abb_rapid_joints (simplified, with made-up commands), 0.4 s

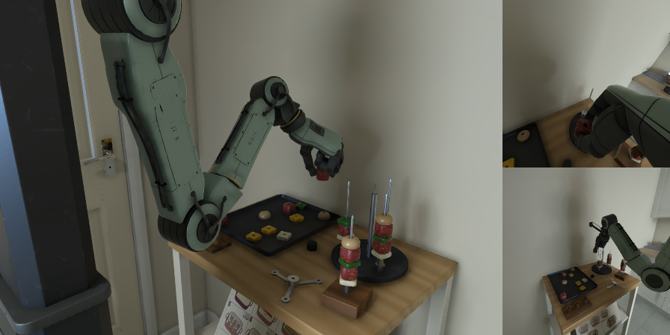R joints -8 7 129 -26 -101 59, 574 1 234, 29 20 -94, 54 -84 -1, 15, tips 20 33 149, 21 80 150, 8 54 76, -14 52 67. Torso joints 791. Base. Camera -253 -614 584, 65 69 -32, 73 -69 -1
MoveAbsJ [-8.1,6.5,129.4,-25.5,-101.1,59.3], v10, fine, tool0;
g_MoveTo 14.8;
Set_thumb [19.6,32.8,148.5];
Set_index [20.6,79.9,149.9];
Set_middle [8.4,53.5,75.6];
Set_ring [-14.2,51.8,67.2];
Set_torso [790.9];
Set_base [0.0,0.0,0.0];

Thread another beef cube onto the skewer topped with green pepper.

MoveAbsJ [-0.7,11.2,127.9,-26.8,-103.9,57.8], v200, fine, tool0;
g_MoveTo 0.4;
Set_thumb [20.4,44.3,145.9];
Set_index [22.1,68.7,147.2];
Set_middle [8.4,53.3,75.6];
Set_ring [-14.3,51.8,67.2];
Set_base [0.1,0.0,0.0];
